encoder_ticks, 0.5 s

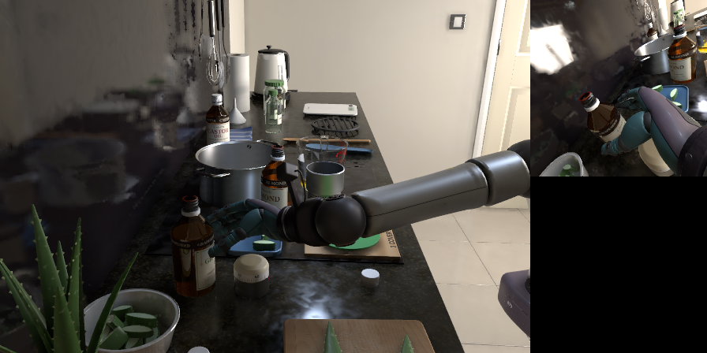R joints -25 46 -25 55 -53 51 155, 815 -8 101, 88 -12 -45, -11 -99 5, 89, tips 15 -5 124, 21 98 125, 4 99 126, -13 99 121, -28 97 106. Torso joints 479. Base. Camera 900 782 520, -20 -91 -37, -98 22 0
1768,2571,1758,2671,1446,2626,3808,89,15,-5,124,21,98,125,4,99,126,-13,99,121,-28,97,106,479,0,0,2048

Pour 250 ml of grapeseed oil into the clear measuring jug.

1830,2680,1784,2512,1485,2639,3759,89,15,-6,124,21,99,125,4,99,126,-13,99,121,-28,99,105,479,0,0,2048
